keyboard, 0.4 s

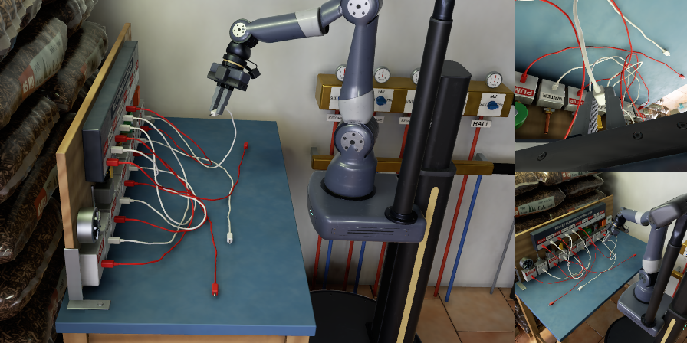R -72 659 1595, -30 87 -40, 80 0 -59, 13. Base. Camera 900, 3 47 88, 100 -6 0

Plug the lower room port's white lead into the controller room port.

> a53 r24 w32 e16 x13
